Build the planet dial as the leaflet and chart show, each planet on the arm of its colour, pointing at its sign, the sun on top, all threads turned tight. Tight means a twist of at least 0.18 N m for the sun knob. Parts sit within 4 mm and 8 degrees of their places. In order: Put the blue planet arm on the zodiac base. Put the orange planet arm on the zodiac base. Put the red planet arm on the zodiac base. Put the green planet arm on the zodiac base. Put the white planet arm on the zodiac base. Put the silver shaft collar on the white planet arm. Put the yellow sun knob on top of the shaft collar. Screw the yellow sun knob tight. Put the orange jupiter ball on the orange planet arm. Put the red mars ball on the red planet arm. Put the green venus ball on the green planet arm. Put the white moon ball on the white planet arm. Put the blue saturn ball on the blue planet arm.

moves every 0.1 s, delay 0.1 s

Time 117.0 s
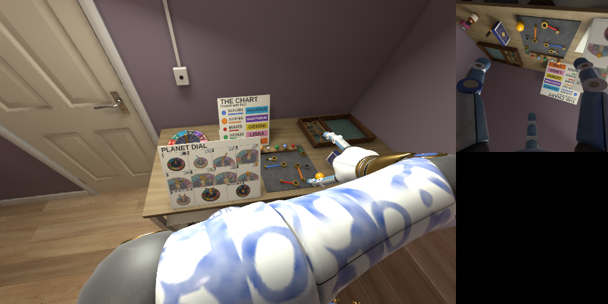C550 R574591309522573565407497536142t500418647i571541647m429541647e483547244

hold
R500498500
R500492500e500492500
R500484500e500483500
R500477500e500478500
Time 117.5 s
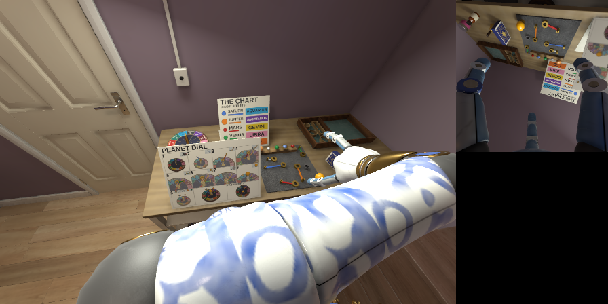C550 R574591309522573565407497536142t500418647i571541647m429541647e483547244

R500473500e500478500
R500475500e500478500
R500477501e501478500
R500478501e500479500
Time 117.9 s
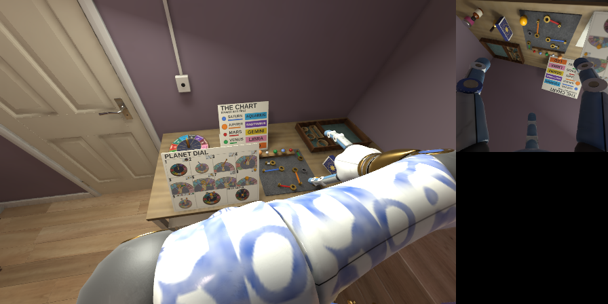C550 R574590309522573565407497536142t500418647i571541647m429541647e483548244

R500479500e500479500
R500480500e500479500
R500480500e500479500
R500483500e500479500
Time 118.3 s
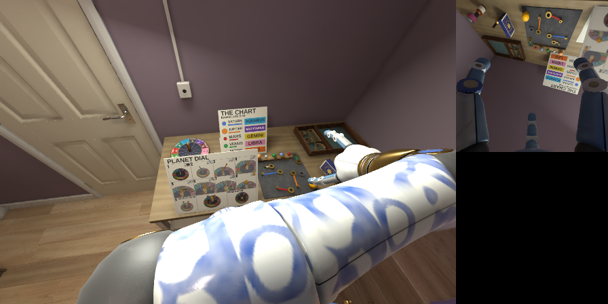C550 R574589309522573565407497536142t500418647i571541647m429541647e483548244

R500490500e500484500
hold
hold
hold
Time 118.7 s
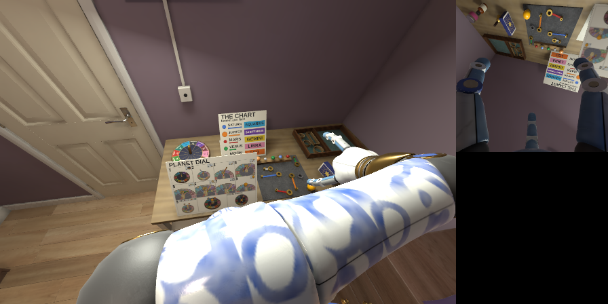C550 R574591309522573565407497536142t500418647i571541647m429541647e483547244

hold
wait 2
Re497498509
hold
hold
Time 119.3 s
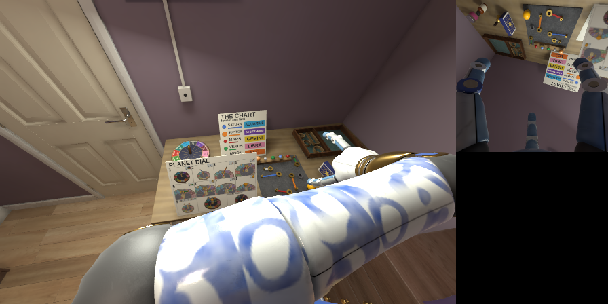C550 R574591309522573565407497536142t500418647i571541647m429541647e482546246

hold
hold
hold
B500500499
B502503490
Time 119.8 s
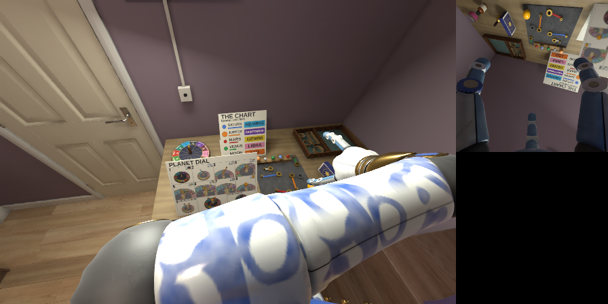C550 R574591309522573565407497536142t500418647i571541647m429541647e482546246

B506507474
B510511457
R499500501 B513515444
B515517437
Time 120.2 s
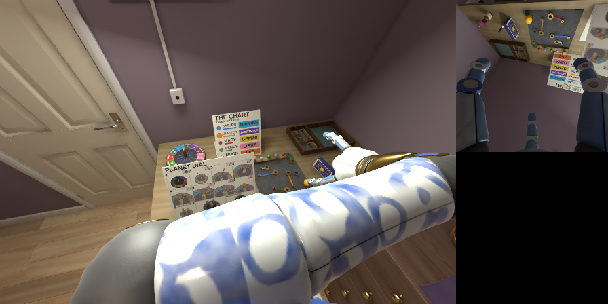C550 R574591309522573565407497536142t500418647i571541647m429541647e483546245

B515516436
B513514442
B510512454
B506508472
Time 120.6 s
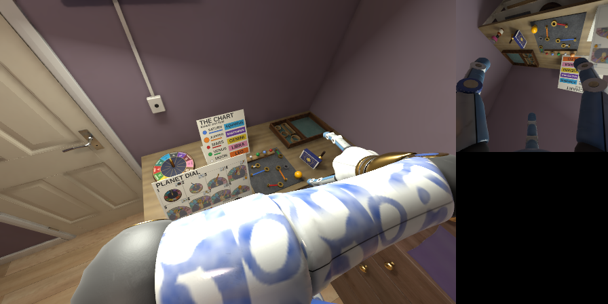C551 R574591309522573565407497536142t500418647i571541647m429541647e483546245

hold
hold
hold
hold
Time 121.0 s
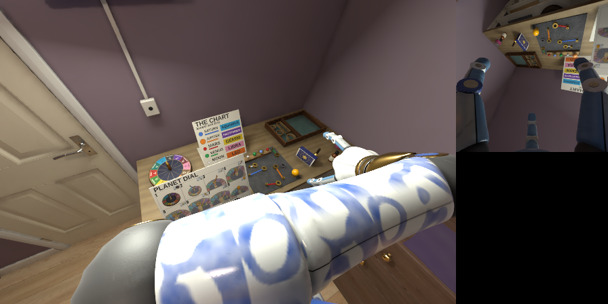C550 R574591309522573565407497536142t500418647i571541647m429541647e482546246

hold
hold
hold
R500500501500501501500
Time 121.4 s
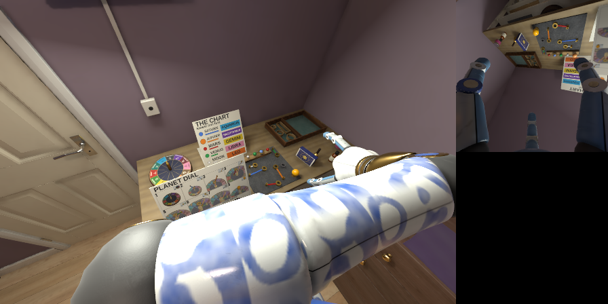C550 R574591309522573565407497536142t500418647i571541647m429541647e482546246

R501501502500502502500
R501502503500504504500e503499499
R501502503501507506500
R502502504501509508500e504498499
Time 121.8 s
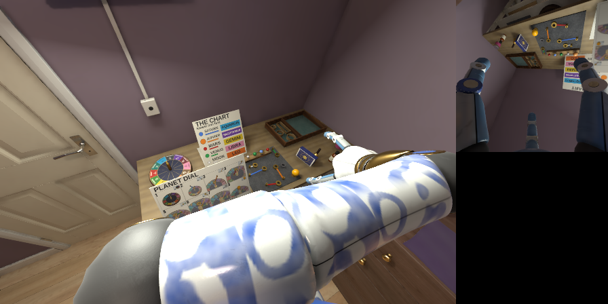C550 R575592310522573564409491541142t500418647i571541647m429541647e483546247

R502503507501511510500e507497499
R503504508501513512500e508497500
R503505509501515513500e508497501
R503505510502517514500e509496501
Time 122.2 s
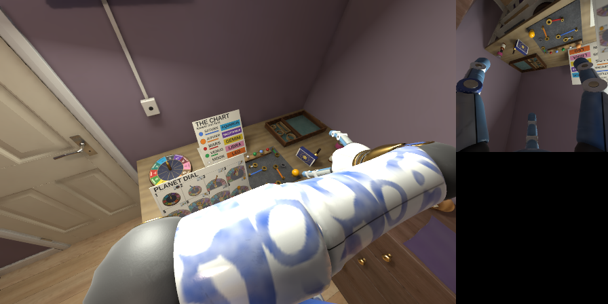C550 R576593312521576562419478555142t500418647i571541647m429541647e485545247

R503506511502518515500e509496501
R503506512502520516500e510496501
R502506514502522517500e511496501
R502507516503524517500e511495502
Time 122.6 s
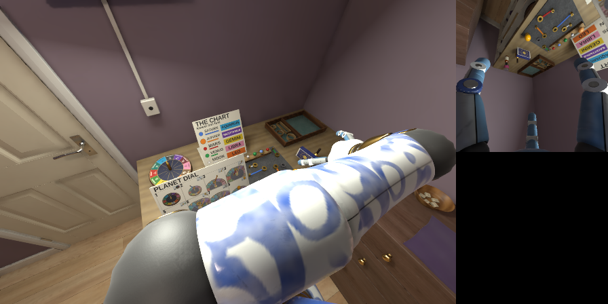C550 R577596317521579558444461573142t500418647i571541647m429541647e489543247

R502508517503526518500e511495503
R501508518504527518500e512495503
R501507518504528518500e512495503
R500507520504529519500e513495504
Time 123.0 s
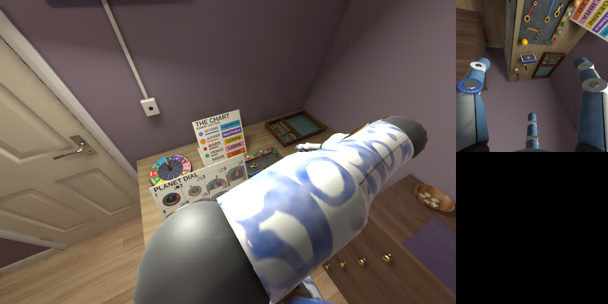C550 R578599324521582554487448584142t500418647i571541647m429541647e494541249

R499507521505530519500e513496505
R498508522506531518500e512496506
R497507523506531518500e512496506
R495508524506531518500e513496507
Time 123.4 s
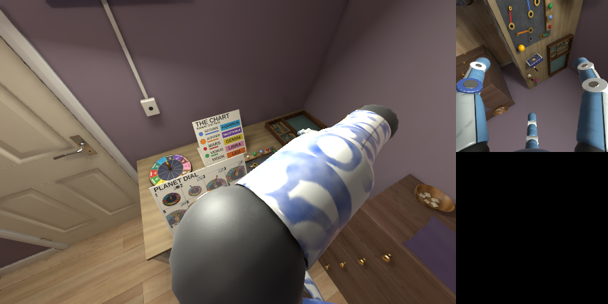C550 R577603333522584550538445575142t500418647i571541647m429541647e500539251

R495507524507531518500e512496507
R493507524508531517500e511496508
R492507524508531517500e510497508
R490507525508530517500e510498509
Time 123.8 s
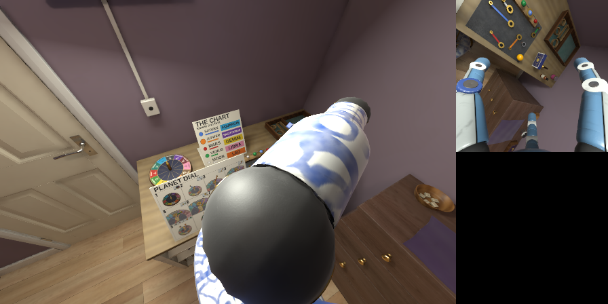C550 R575606345523585548582457537142t500418647i571541647m429541647e507537256

R490507525508529517500e510498509
R489507524508528516500e509497509
R488506523509527515500e508497509
R487506522509526515500e507498509
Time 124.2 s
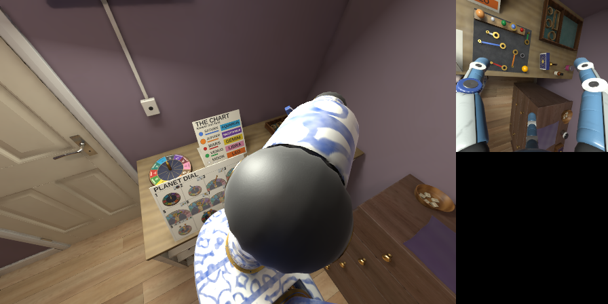C550 R571609354523585548596474500142t500418647i571541647m429541647e510536259

R486506521508524515500e507499509
R486505521508523514500e506499509
R486505520508521514500e505499509
R486505517507519513500e504499508
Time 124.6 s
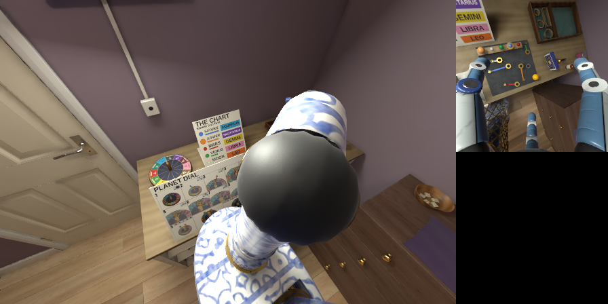C550 R565612364523583550592499461142t500418647i571541647m429541647e513535265

R486505516506518512500e504500507
R487504514506516511500e504500506
R488503513506514510500
R489503511505512509500
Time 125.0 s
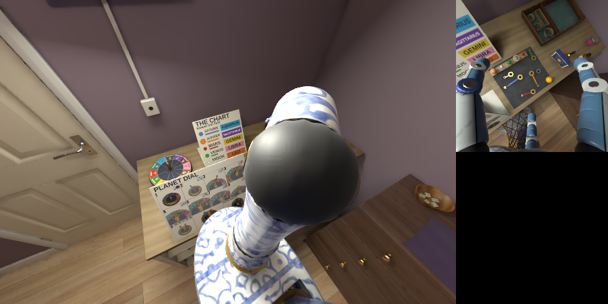C550 R560613370522583552580515442142t500418647i571541647m429541647e514535267

R491503509504510508500
R492502507503508506500
R494502505502506505500
R496501504501504503500
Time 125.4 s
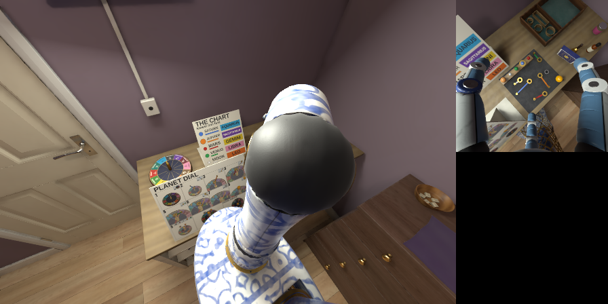C550 R556614374521582553569526433142t500418647i571541647m429541647e515535269

R498500503501502502500
R499500501
hold
hold
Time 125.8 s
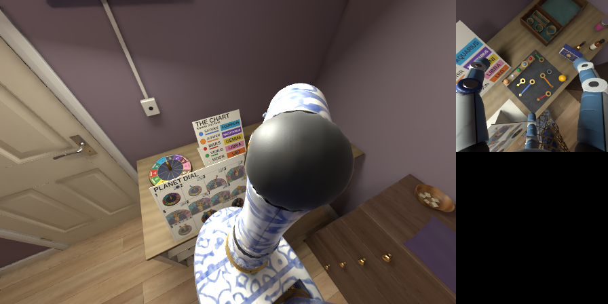C550 R555615375520582554566529431142t500418647i571541647m429541647e515535270

hold
R501503500499498498500t500506500i495497500m505497500
R501508501497494497500t500512500i490494500m510494500
R500515502494489494500t500511500i490494500m510494500
R500520502492485492500t500509499i491495499m509495499
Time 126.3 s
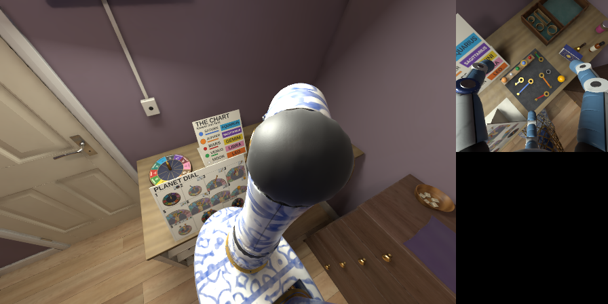C550 R555617375520583552571525434130t500427647i563536647m437536647e515535271

R500523503491482492500t500506500i491495500m509495500
R501524503491481492500t500505500i490495500m510495500
R502525503491481491500t500506500i490494500m510494500
R501525503492481492500t500507500i490494500m510494500
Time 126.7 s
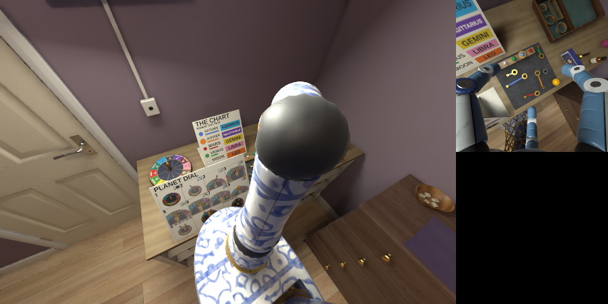C550 R556628376517588545590505456104t500437647i550529647m450529647e519535280

R500525503492480493500t500508500i490494500m510494500
R501525503491480493500t500508500i490494500m510494500
R501525503491480493500t500508500i490494500m510494500
R501525503492480493500t500508500i490494500m510494500
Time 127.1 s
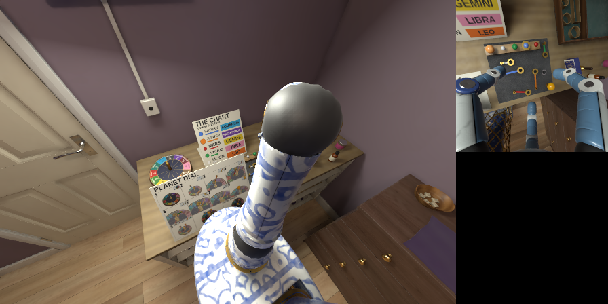C550 R556639377514591538598491485079t500447647i538522647m462522647e523537290

R501525502492479494500t500508500i489494500m511494500
R501524502492479494500t500511500i489494500m511494500
R500525503492479495500t500512500i495497500m505497500
R500525503493479495500t500512500i495497500m505497500
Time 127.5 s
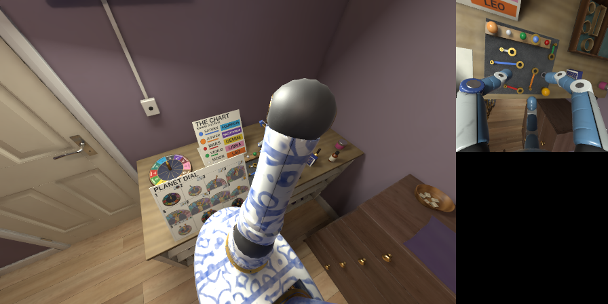C550 R556649378512594531598483513055t500457647i527516647m473516647e526539297

R501525503493479496500t500512500
R501525503493479496500t500503499i494497498m506497498
R501525503493479496500t500513496i482489492m518489492
R500525503493478497500t500504500i499500500m500499500
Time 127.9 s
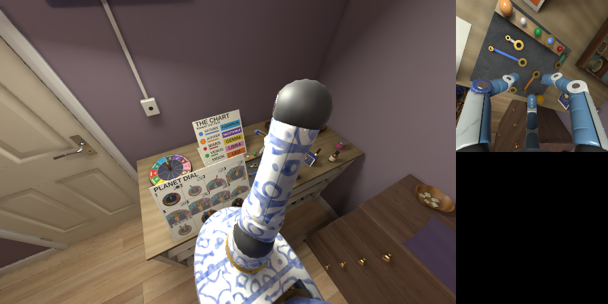C550 R556661379509597523585481548033t500470646i519511645m481511645e532545308

R501524503493478497500t500509498i492496497m508495497
R501525503493478498500t500498502i509505504m491505504
R501525503494479498500
R501525503494479499500
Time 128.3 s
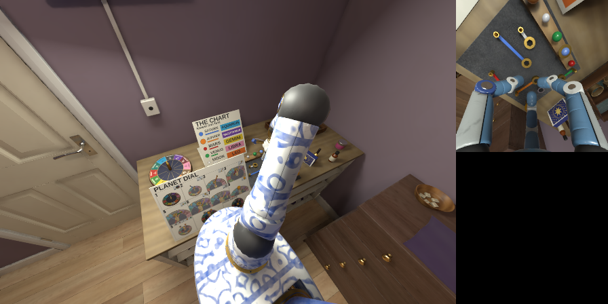C550 R557672380506599515565485574032t500474646i520512646m480511646e538551316

R500525502494478499500
R501525503494478499500m499501500
R501525503495478500500
R500525503495478500500
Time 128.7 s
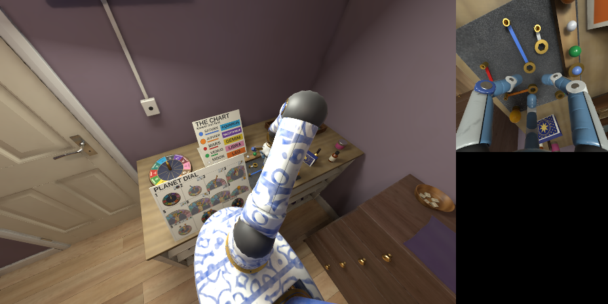C550 R557681381503600508541491591038t500473647i523513647m477513647e543557322

R500523503495478500500
R501521503495480501500
R501517502496485501500
R501511501498491501500
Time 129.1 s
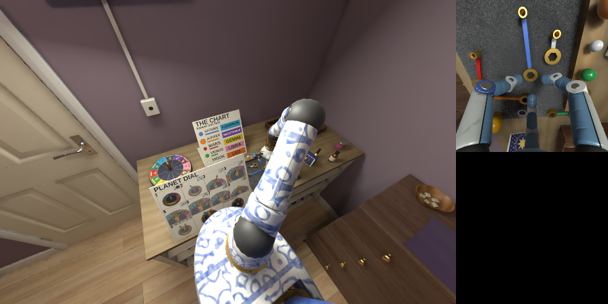C550 R557692382500600500510500600038t500473647i523513647m477513647e549567329

R500505500500495500500
R500501500
R500500500500500500500
hold
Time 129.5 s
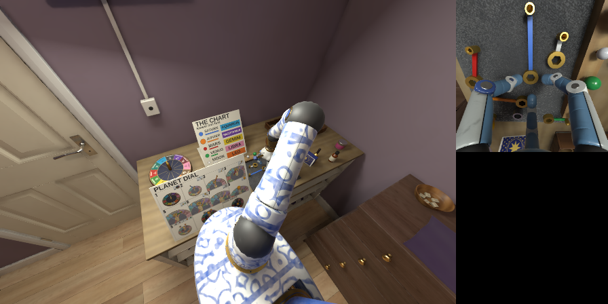C550 R557693382500600500505500600038t500473647i523513647m477513647e550568330

hold
hold
R500504499
R500510498
R500515498
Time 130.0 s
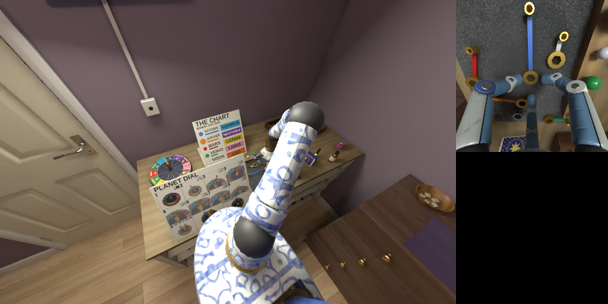C550 R557694382500600500506500600038t500473647i523513647m477513647e550569330

R500516498
R500512499
R500508499
R500504500
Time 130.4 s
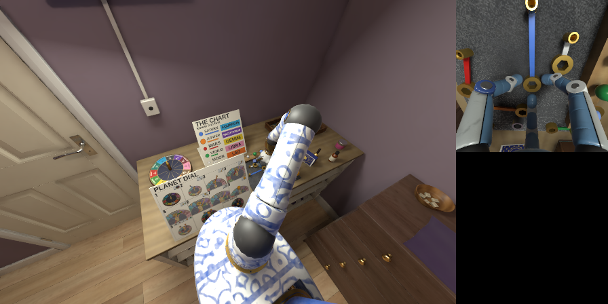C550 R557700381500600500506500600038t500473647i523513647m477513647e551573333

hold
R500500500
Rt500505500i495497500m504498500
hold
Rt500505500i495497500m505498500
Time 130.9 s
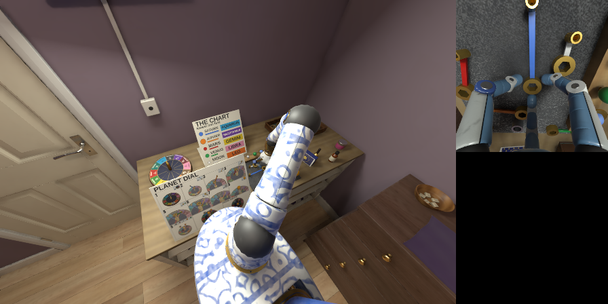C550 R557701381500600500506500600034t500476647i522513647m478512647e551573333

Rt500505500i494497499m505498500
Rt500505500i494497499m504497500
Rt500500499i497498500m500499500
Rt500510495i487493493m512492493
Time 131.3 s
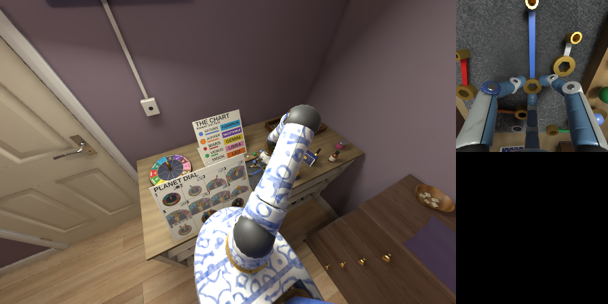C550 R557701381500600500506500600026t500480647i519511647m482511647e551573333

Rt500520489i475486484m524486484
Rt500527485i468482476m532482477
hold
Rt500525486
hold
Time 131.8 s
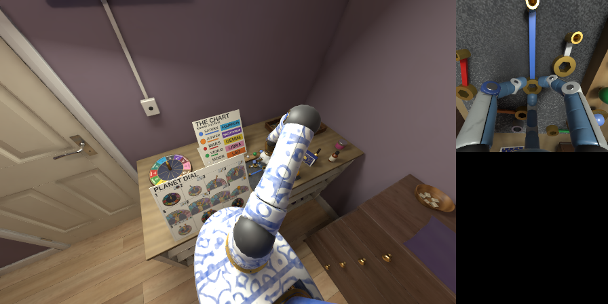C550 R557701381500600500506500600022t500482646i517510646m483510646e551573333

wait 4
R500498500
R500494500
R500489500
R500485500
R500485500
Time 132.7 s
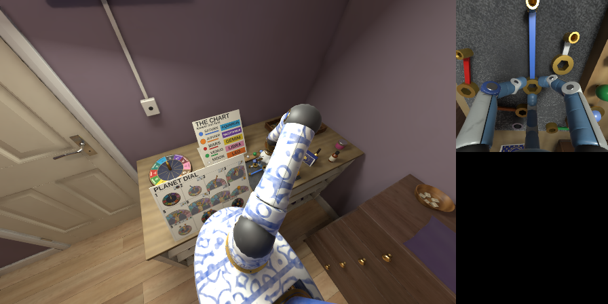C550 R557699381500600500506500600022t500482646i517510646m483510646e551571332

R500487500
R500492499
R500496499
hold
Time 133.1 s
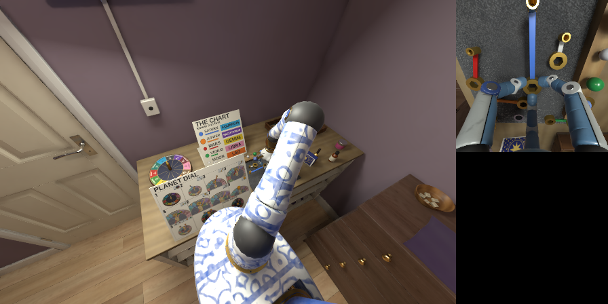C550 R557694381500600500506500600022t500482646i517510646m483510646e550568330

hold
hold
R500492500
R499483500
R494472501500502500500
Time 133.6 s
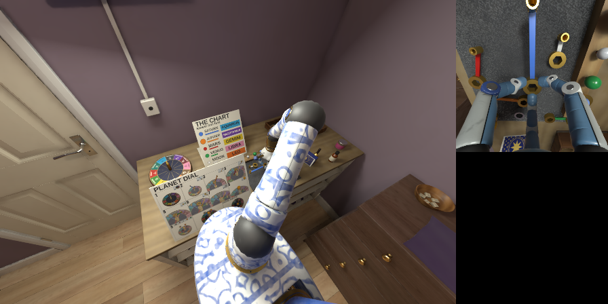C550 R557691381500600500506500600022t500482646i517510646m483510646e550567329

R486466503500504500500
R473468505500507500500
R461473506499509500500e479485495
R453478507499511501500
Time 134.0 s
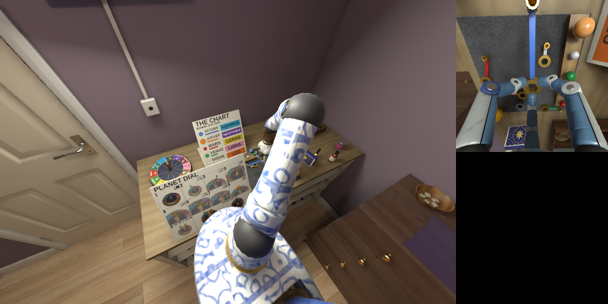C550 R549679383501600501513499599022t500482646i517510646m483510646e544560325

R451480508499512501500
R450481508500512500500
R449481509500512500500
R449481508500513501500i470481477
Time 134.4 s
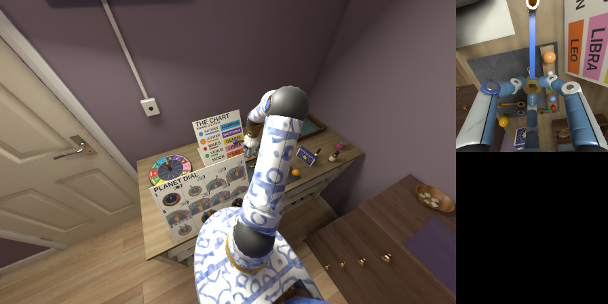C550 R528670386501600500530500595022t500482646i517510646m483510646e533555324

R449481509500513501500
R449481508499512500500
R449481508499512500500
R450481508500512501500
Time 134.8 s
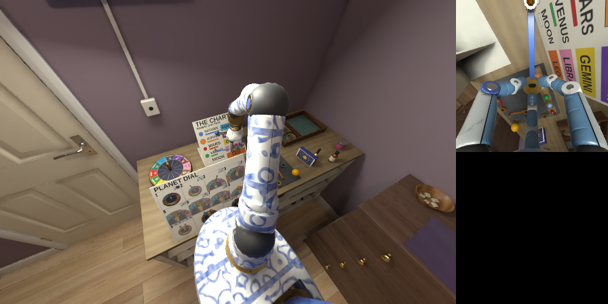C550 R504661391501600499549500587022t500481646i517509646m484510646e519554325

R450482508500512501500
R450486505500512500500
R449493501500512500500
R449500495500513501500e478506503
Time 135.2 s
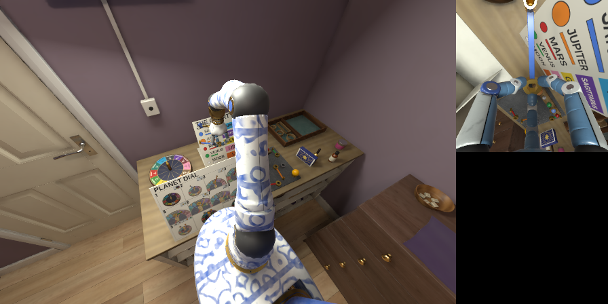C550 R486656393501600500563500578022t500481646i517509646m484510646e511554326

R449506491500513501500e478507503
R449511488500512500500e475508503
R448512487500512500500
R449513487500512500500
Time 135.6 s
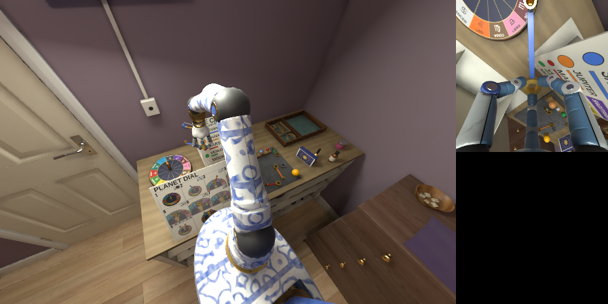C550 R461660389501600499577500563022t500481646i517509646m484510646e497559328

R449512487501512501500
R448512487501512501500
R449512487500513501500
R449512487500513500500
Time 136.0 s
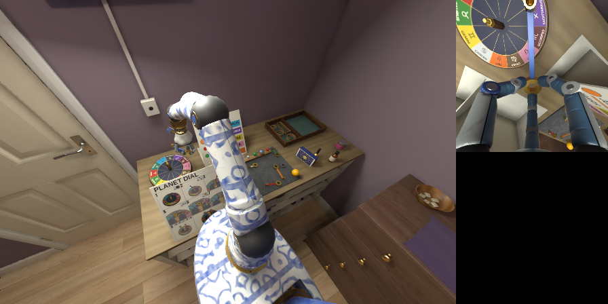C550 R442664384500600500586500550022t500481646i517509646m484510646e487563328

R450512487500512500500
R450511487500511501500
R455511489500511501500
R466508492501509501500i468482477m529482479
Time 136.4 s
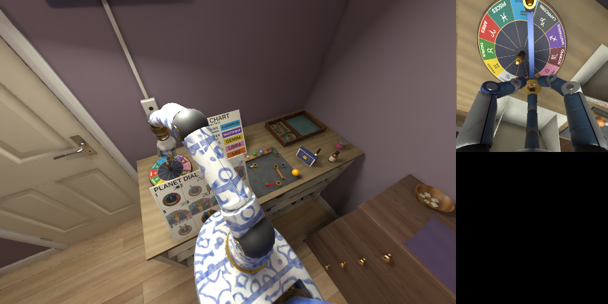C550 R420670379501600499594500534022t500481646i517509646m484510646e474572327

R478505494501505501500
R490502497
R497500500500501500500
hold
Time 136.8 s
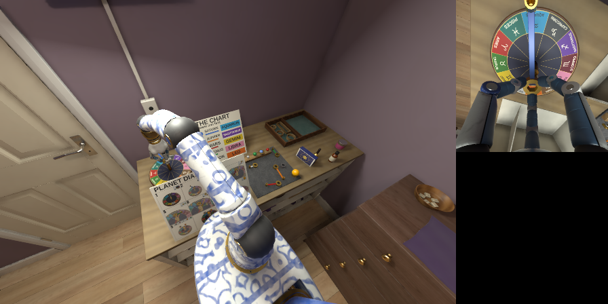C550 R412672377500600500596500527022t500481646i517509646m483510646e466578326

hold
hold
R500502501
R500505503
R499509505
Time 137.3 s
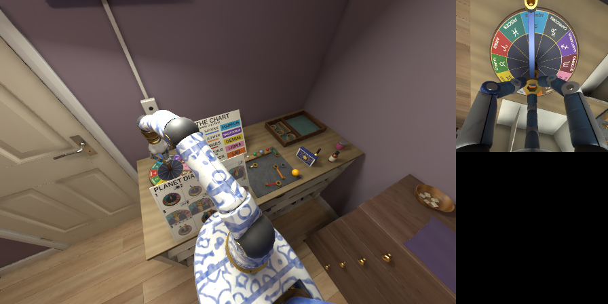C550 R412673378500600500596500527022t500481646i517509646m483510646e466579326

R499512505500501501500e500510507
R500515503e500509506
R501516501e499507504
R500516499e496507503
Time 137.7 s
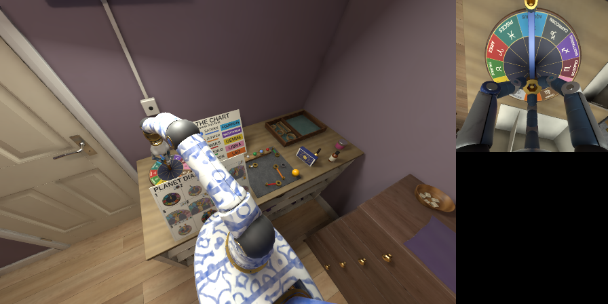C550 R412678379500600499596500526022t500481646i517509646m483510646e466582328

R500518500e497509504
R500523500e496512504
R500527500e496514505
R500527500
